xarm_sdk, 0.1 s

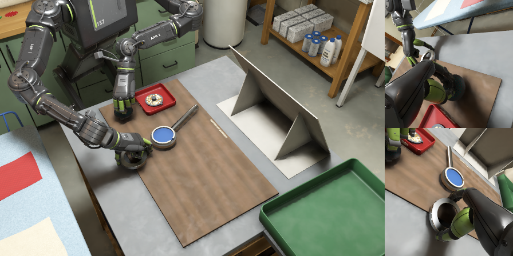R 563 -305 31, -1 -1 -100, 28 96 -1, 85, tips 15 -3 124, 24 97 126, 6 97 125, -10 43 56, -22 42 51. L 375 -191 53, 0 0 -100, -61 79 0, 7, tips 14 -36 123, 25 -59 125, 5 -58 124, -10 -41 62, -21 -40 55. Base. Camera 1243 -719 1001, -47 49 -73, 72 69 0
right.set_servo_cartesian([563.3, -304.8, 30.5, -179.4, -0.4, 163.5])
right.set_gripper_position(752)
right.move_thumb(15.2, -3.0, 124.3)
right.move_index(23.7, 96.5, 125.6)
right.move_middle(5.9, 97.3, 125.4)
right.move_ring(-9.9, 43.4, 55.7)
right.move_little(-21.7, 41.5, 51.1)
left.set_servo_cartesian([375.5, -191.1, 52.7, -179.9, -0.2, -142.4])
left.set_gripper_position(66)
left.move_thumb(14.4, -36.3, 123.4)
left.move_index(25.0, -59.3, 125.2)
left.move_middle(4.7, -58.2, 124.1)
left.move_ring(-9.7, -40.6, 61.6)
left.move_little(-20.8, -40.4, 55.2)
base.move(0.0, 0.0, 0.0)

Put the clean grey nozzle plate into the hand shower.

right.set_servo_cartesian([562.7, -304.8, 31.2, -179.4, -0.4, 163.5])
right.set_gripper_position(621)
right.move_thumb(16.2, 20.0, 125.4)
right.move_index(22.4, 83.8, 126.8)
right.move_middle(6.3, 84.5, 125.3)
right.move_ring(-10.3, 43.0, 55.8)
right.move_little(-21.3, 41.5, 51.1)
left.set_servo_cartesian([392.8, -184.8, 92.6, -180.0, -0.2, -131.4])
left.set_gripper_position(0)
left.move_thumb(17.4, -55.3, 115.4)
left.move_index(20.8, -45.5, 120.2)
left.move_middle(5.7, -49.2, 120.1)
left.move_ring(-9.8, -40.6, 59.4)
left.move_little(-20.8, -40.4, 53.2)
base.move(-0.2, 0.1, 0.0)
